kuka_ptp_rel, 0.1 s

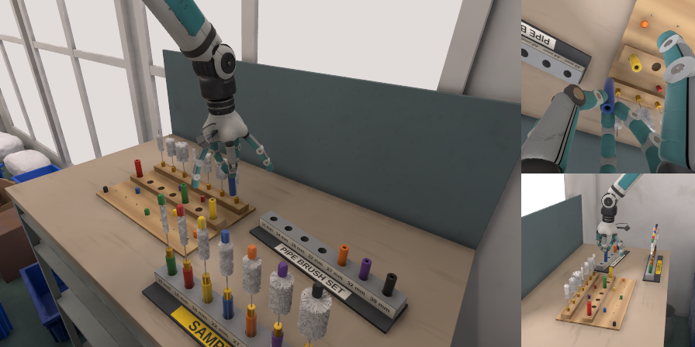R joints -14 39 99 -6 36 -52, 623 129 167, 11 -3 -99, 33 94 0, 12, tips 0 -15 146, 89 -29 145, 8 11 146, -7 10 146, -89 -29 145. Torso joints 841. Base. Camera 288 -454 517, 52 71 -47, 81 -58 2

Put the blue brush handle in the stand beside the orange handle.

PTP_REL {A1 2.57, A2 0.80, A3 -1.20, A4 0.88, A5 0.38, A6 -3.35}
GRIP(0.0)
SET_middle({middle_x 0.0, middle_y -0.9, middle_z -0.9})
SET_ring({ring_x 1.2, ring_y -1.2, ring_z -0.4})
